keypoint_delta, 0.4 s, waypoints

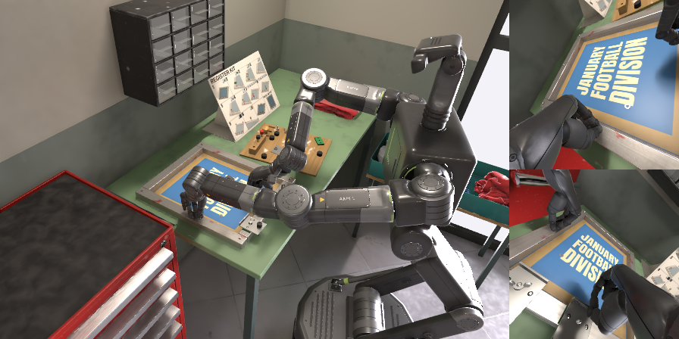R 57 915 1027, 0 100 0, -86 0 51, 0, tips 18 40 106, 20 51 108, 6 43 68, -10 40 61, -21 39 55. L -142 936 935, 4 99 -16, 32 -16 -93, 0, tips 12 -45 122, 21 -45 123, 5 -49 124, -12 -51 122, -28 -88 110. Base. Camera 975, 3 61 79, 100 -5 0

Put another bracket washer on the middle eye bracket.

R477495491502499503500499498t500494500i498508499m500500502r500500501l500500502 L501519495505499494502501503t509462476i498517490m500511495r500500500l500501500 B500500500
